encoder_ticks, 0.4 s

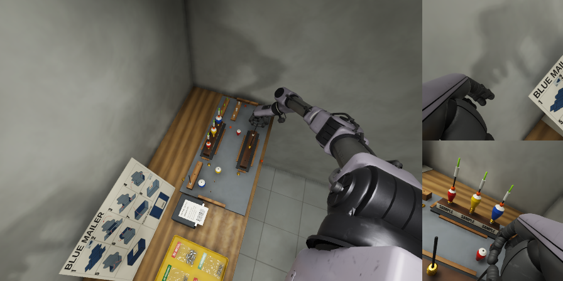R joints 0 54 48 104 -52 -63, 338 -650 151, -1 18 -98, 99 15 1, 0, tips 15 37 108, 21 52 110, 5 44 70, -11 40 62, -27 38 56. L joints 3 26 131 21 -94 17, 450 340 395, 0 0 -100, -100 0 0, 96, tips 15 12 123, 26 -105 124, 5 -106 125, -16 -106 122, -40 -102 103. Torso joints 751. Base. Head -54 60. Camera 199 -54 987, 29 -40 -87, -81 -58 0
2047,2664,2598,3231,1454,1326,0,15,37,108,21,52,110,5,44,70,-11,40,62,-27,38,56,2082,2342,3537,2289,982,2237,96,15,12,123,26,-105,124,5,-106,125,-16,-106,122,-40,-102,103,751,0,0,2048,1430,2734

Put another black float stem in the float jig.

2059,2655,2580,3223,1452,1314,0,15,36,108,21,53,110,5,44,69,-11,40,62,-27,38,56,2082,2343,3537,2290,982,2238,96,15,12,123,26,-105,124,5,-106,125,-16,-106,122,-40,-102,103,751,0,0,2048,1430,2734
